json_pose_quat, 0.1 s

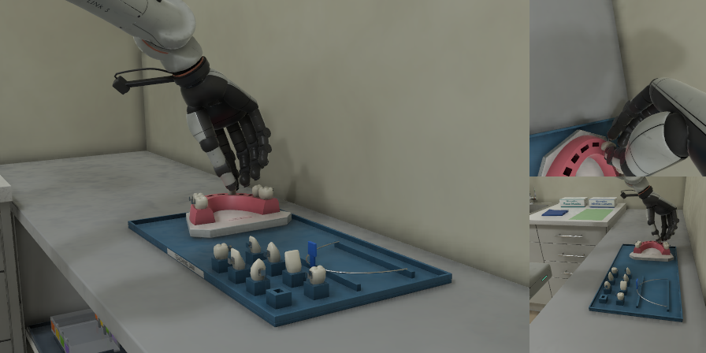R 701 281 931, 14 -35 -93, 75 65 -13, 9, tips 22 52 176, 29 83 178, 6 82 178, -18 78 173, -39 81 155. Base. Camera 154 -773 1159, 49 85 -19, 86 -51 -2
{"arm": {"position": [0.701, 0.281, 0.931], "rotation": [0.135, 0.395, 0.899, -0.134], "gripper": 0.009, "thumb": [0.022, 0.052, 0.176], "index": [0.029, 0.083, 0.178], "middle": [0.006, 0.082, 0.178], "ring": [-0.018, 0.078, 0.173], "little": [-0.039, 0.081, 0.155]}, "base": [0.000, 0.000, 0.000]}

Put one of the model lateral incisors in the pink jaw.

{"arm": {"gripper": 0.000, "thumb": [0.022, 0.054, 0.175], "index": [0.030, 0.081, 0.177]}}
